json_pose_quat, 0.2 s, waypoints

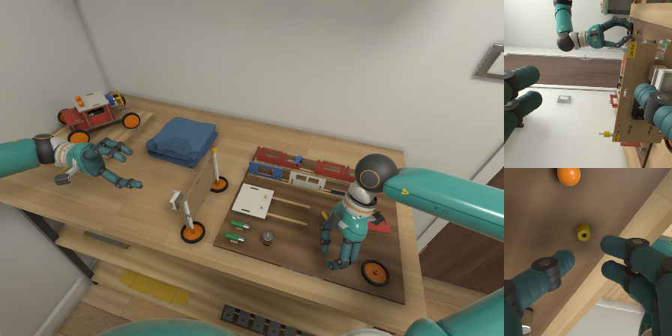R 359 -280 52, -20 17 -96, -94 -30 14, 21, tips 0 -20 145, 12 18 147, -12 19 146. L 475 183 190, -26 -96 1, 0 -1 -100, 77, tips 0 48 145, 12 -47 147, -12 -46 146. Base. Camera 63 -92 621, 71 0 -71, 3 -100 3
{"right": {"position": [0.359, -0.280, 0.052], "rotation": [0.009, -0.794, 0.593, 0.133], "gripper": 0.021, "thumb": [0.000, -0.020, 0.145], "index": [0.012, 0.018, 0.147], "middle": [-0.012, 0.019, 0.146]}, "left": {"position": [0.475, 0.183, 0.190], "rotation": [0.094, -0.094, -0.697, 0.705], "gripper": 0.077, "thumb": [0.000, 0.048, 0.145], "index": [0.012, -0.047, 0.147], "middle": [-0.012, -0.046, 0.146]}, "base": [0.000, 0.000, 0.000]}

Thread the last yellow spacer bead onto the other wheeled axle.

{"right": {"position": [0.359, -0.279, 0.039], "rotation": [0.009, -0.793, 0.594, 0.133]}, "left": {"gripper": 0.078, "index": [0.012, -0.047, 0.146], "middle": [-0.012, -0.047, 0.146]}}
